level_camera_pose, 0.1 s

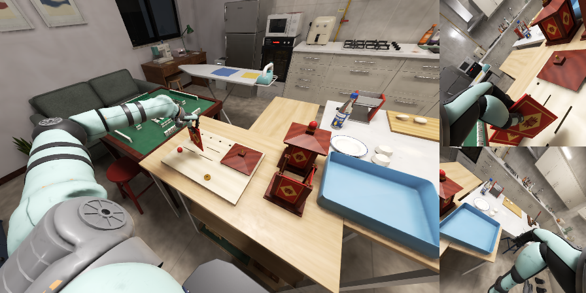R 449 182 17, 0 100 -1, 83 1 55, 81, tips 13 -10 103, 18 89 104, 3 90 105. L -143 423 569, 4 100 5, -70 6 -71, 0, tips 13 -29 105, 18 -41 105, 3 -43 105. Base. Head 33 38. Camera 610, -4 68 73, 100 6 0
R612546254500600499583501555081t500500500i500500500m500500500 L464606392504600505430506429000t500500500i500500500m500500500 B500500500 E500500

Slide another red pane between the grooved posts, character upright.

R612546254500600500583501555081 L475601386505600504419507441000t501491497i499503499m500503499 E499499
